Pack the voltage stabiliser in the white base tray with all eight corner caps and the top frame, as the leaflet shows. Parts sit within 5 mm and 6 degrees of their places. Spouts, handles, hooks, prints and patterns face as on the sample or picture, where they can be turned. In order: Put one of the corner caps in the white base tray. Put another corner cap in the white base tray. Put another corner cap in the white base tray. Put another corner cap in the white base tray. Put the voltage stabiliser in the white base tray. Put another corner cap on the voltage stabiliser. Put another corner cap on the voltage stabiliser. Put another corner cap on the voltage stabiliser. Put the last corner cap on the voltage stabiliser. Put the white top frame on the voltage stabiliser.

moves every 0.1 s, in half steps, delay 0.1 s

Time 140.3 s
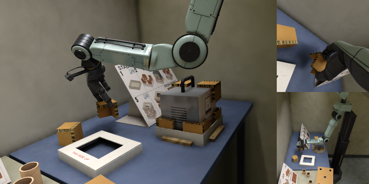C512 R467552467540591511456508589067t520512649i531598650m508598650r486549573e543507416

R513484480500464500500
R513484482500464500500
R516486485500464500500
R518486487500466500500
R518484489500466500500
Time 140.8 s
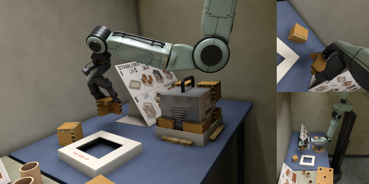C512 R470548462533591525427508568067t520512649i531598650m508598650r486549573e557511412

R519484493498464500500
R521484494498464500500
R524484496500464500500
R524484500500464500500
R525484502500464500500
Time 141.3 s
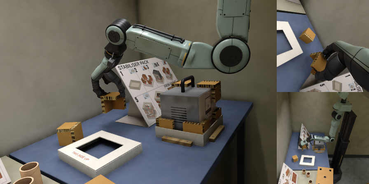C512 R476543460521591535407508536067t520512649i531598650m508598650r486549573e572512409

R525484502500464500500
R527484503500464498500
R527484505500464498500
R527484505500464500500
R527484505500464500500
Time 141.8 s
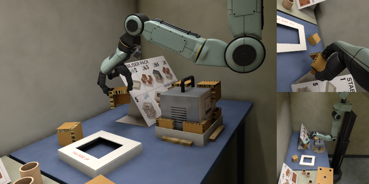C512 R482538461508591541400508501067t520512649i531598650m508598650r486549573e580512405

R527484505500466500500
R525484506500466500500
R525484506500464498500
R523484506500466498500
R521488506500472498500
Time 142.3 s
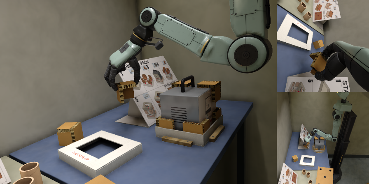C512 R488534463494591541405508470067t520512649i531598650m508598650r486549573e580512404

R517492505500478498500
R511494502500486500500
R506496501500492500500
R504498501500496498500
hold
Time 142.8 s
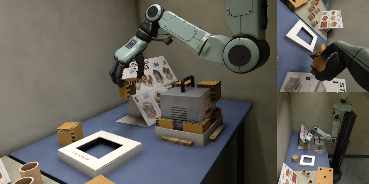C512 R492531464486591539413508452067t520512649i531598650m508598650r486549573e578512405

hold
hold
B499500500
B492500500
B479500500
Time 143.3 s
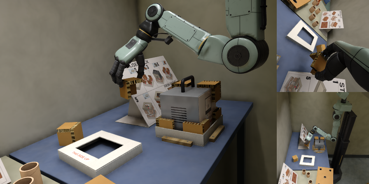C512 R493531464487591539413508452067t520512649i531598650m508598650r486549573e578512405

B465500501
B457500501
B455500501
B459500501
B469500500
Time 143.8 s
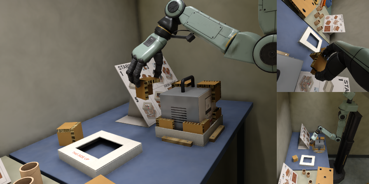C512 R513531451487591539413508452067t520512649i531598650m508598650r486549573e598512392

B483500500
hold
hold
hold
hold
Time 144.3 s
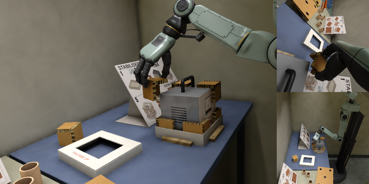C512 R515531449487591539413508452067t520512649i531598650m508598650r486549573e601512390

hold
R506500497500494500500
R508502499500488500500
R510502498500480500500
R515504493500470500500
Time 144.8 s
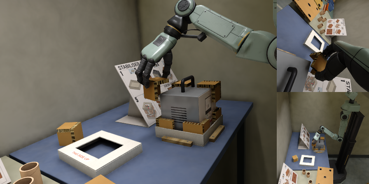C512 R517531448483591538418508444067t520512649i531598650m508598650r486549573e601512390

R519504493500466500500
R519502493500466498500
R515502493500470498500
R510504496500478498500
R506508499500486500500
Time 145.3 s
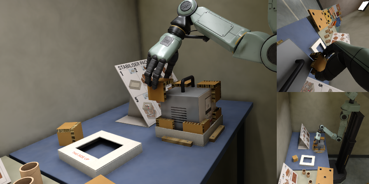C512 R521532446474591532436509424067t520512649i531598650m508598650r486549573e599512392

R504512499500492500500
R502512500
R502508500
R500504500
hold
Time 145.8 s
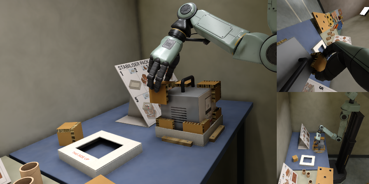C512 R522535446472591531440509420067t520512649i531598650m508598650r486549573e599512392

hold
hold
R506508499500500498500
R510518498499502496500
R512522500499502496500
R512522500499502496500
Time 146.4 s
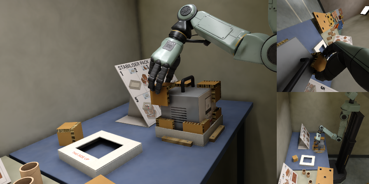C512 R523537446474591531440509421067t520512649i531598650m508598650r486549573e599512392

R512516500
R510510500
R508506501
hold
R502500500
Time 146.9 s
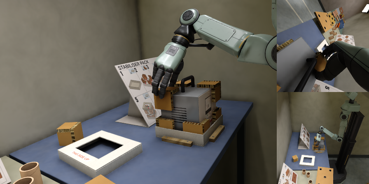C512 R526541446475592531439510421067t520512649i531598650m508598650r486549573e601512389

R502500500
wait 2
Rt500502500i500499500m500499500
Rt501500500i501500500m500499500
Rt500499500i500501500m500501500
Rt500499500i500501500
Rt500499500i500501500m500501500
Rt500498500i500502500m500502500
R500498500t500495500i500505500m500506500
Rt500492500i500508500m500510500r500499503
Rt500490500i500510500m500511500r500499505
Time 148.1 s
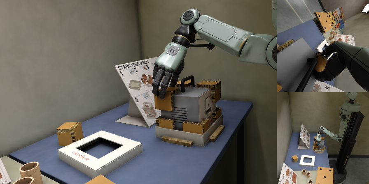C512 R526541446476592531439510421076t520508649i531603650m508603650r486549573e601512389

Ri500508500m500508500r500499505
Rr500500504
hold
hold
hold
R496492501
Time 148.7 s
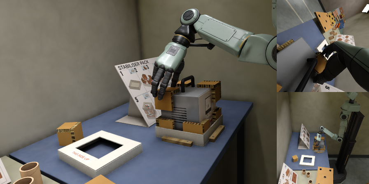C512 R526541446476592531439510421095t520499649i531613650m508613650r487548579e601512389

R488478500
R467470499498504498500
R440466502495512497500
R417480504493520497500
R403504504491528495500
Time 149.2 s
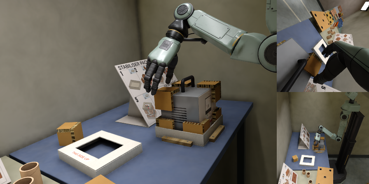C512 R519535446478593530436510424095t520499649i531613650m508613650r487549579e597512395

R397522503489534496500
R397526505489534498500
R397528505489534498500
R398528507487534498500
R398530507488534500500
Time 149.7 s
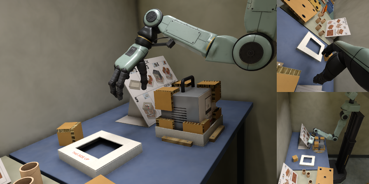C512 R488540447494597525414508449095t520499649i531613650m508613650r487549579e579510407

R398530507488536500500
R398528507488536502500
R398528507488534502500
R400530507488534502500
R400530509489534504500
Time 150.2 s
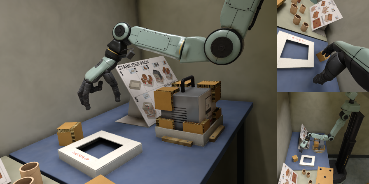C512 R463548449502599515403505476095t520499649i531613650m508613650r487549579e564505412

R402530509489534506500
R406528508491532506500
R416524506491530506500
R430520506493524505500
R450518506495518505500
